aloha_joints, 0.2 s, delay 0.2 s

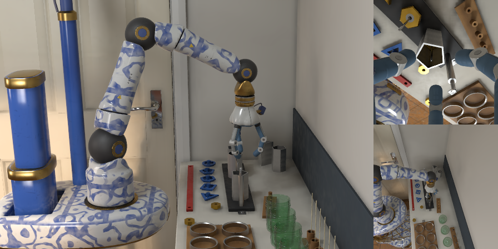R joints -45 18 -38 105 12 62 74, 467 98 163, -1 0 -100, 33 -95 0, 51, tips 0 -34 146, 29 17 146, -29 17 146. Torso joints 463. Base. Camera 326 -1632 720, -2 97 -26, 100 1 -3
[-0.784, 0.308, -0.655, 1.824, 0.207, 1.087, 1.293, 0.36, 0.000, -0.034, 0.146, 0.029, 0.017, 0.146, -0.029, 0.017, 0.146, 0.463, 0.000, 0.000, 0.000]

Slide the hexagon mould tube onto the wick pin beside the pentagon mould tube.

[-0.764, 0.358, -0.640, 1.778, 0.237, 1.089, 1.280, 0.40, 0.000, -0.037, 0.146, 0.031, 0.018, 0.146, -0.031, 0.018, 0.146, 0.463, 0.000, 0.000, 0.000]
